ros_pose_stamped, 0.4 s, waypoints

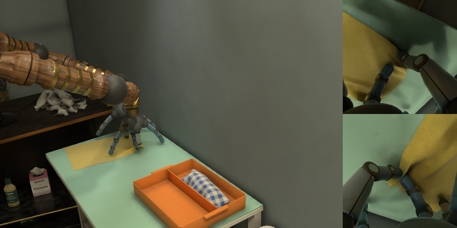R 685 137 17, 0 0 -100, 19 98 0, 0, tips 0 -6 173, 128 0 171, 0 12 171, -129 0 170. L 710 310 19, 1 0 -100, 38 92 0, 18, tips 0 6 180, 146 0 157, 0 -32 179, -146 0 157. Base. Camera 31 -1411 900, 44 80 -40, 86 -51 -7
right_pose: {position: {x: 0.6849, y: 0.1371, z: 0.0170}, orientation: {x: 0.097, y: 0.995, z: 0.000, w: 0.000}}
right_gripper: {position: 0.0000}
right_thumb: {thumb_x: 0.0000, thumb_y: -0.0063, thumb_z: 0.1730}
right_index: {index_x: 0.1281, index_y: -0.0003, index_z: 0.1709}
right_middle: {middle_x: -0.0001, middle_y: 0.0120, middle_z: 0.1708}
right_ring: {ring_x: -0.1286, ring_y: 0.0002, ring_z: 0.1698}
left_pose: {position: {x: 0.7095, y: 0.3100, z: 0.0190}, orientation: {x: 0.195, y: 0.981, z: 0.001, w: 0.003}}
left_gripper: {position: 0.0184}
left_thumb: {thumb_x: 0.0000, thumb_y: 0.0061, thumb_z: 0.1800}
left_index: {index_x: 0.1457, index_y: -0.0002, index_z: 0.1573}
left_middle: {middle_x: 0.0004, middle_y: -0.0319, middle_z: 0.1788}
left_ring: {ring_x: -0.1457, ring_y: 0.0000, ring_z: 0.1573}
base: {forward: 0.0000, left: 0.0000, turn_left: 0.000}

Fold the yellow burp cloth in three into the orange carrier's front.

right_pose: {position: {x: 0.6851, y: 0.1368, z: 0.0169}, orientation: {x: 0.097, y: 0.995, z: 0.000, w: 0.001}}
right_thumb: {thumb_x: 0.0000, thumb_y: 0.0086, thumb_z: 0.1646}
right_index: {index_x: 0.1210, index_y: -0.0003, index_z: 0.1754}
right_middle: {middle_x: -0.0001, middle_y: -0.0061, middle_z: 0.1607}
right_ring: {ring_x: -0.1185, ring_y: 0.0002, ring_z: 0.1754}
left_pose: {position: {x: 0.7080, y: 0.3073, z: 0.0157}, orientation: {x: 0.196, y: 0.981, z: -0.002, w: 0.001}}
left_gripper: {position: 0.0000}
left_thumb: {thumb_x: 0.0000, thumb_y: -0.0178, thumb_z: 0.1634}
left_index: {index_x: 0.1376, index_y: -0.0002, index_z: 0.1639}
left_middle: {middle_x: 0.0004, middle_y: 0.0016, middle_z: 0.1610}
left_ring: {ring_x: -0.1376, ring_y: 0.0000, ring_z: 0.1639}
base: {forward: -0.0001, left: -0.0001, turn_left: 0.000}
